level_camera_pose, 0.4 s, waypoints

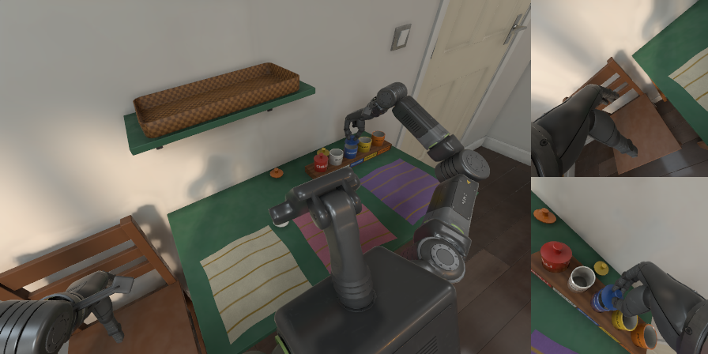R 300 546 826, 0 100 0, -62 0 78, 7, tips 14 36 124, 24 58 126, 6 57 125, -10 43 56, -22 42 51. L -356 493 189, 0 100 0, 48 0 -88, 96, tips 15 12 123, 21 -106 124, 4 -106 125, -13 -107 122, -28 -104 102. Base. Camera 1416, -7 66 75, 100 10 0
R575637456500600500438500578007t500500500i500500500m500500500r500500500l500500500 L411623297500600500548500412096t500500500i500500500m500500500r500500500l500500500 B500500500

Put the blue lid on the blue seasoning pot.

R575638456500600500437500578000t501510497i499494498m499495498
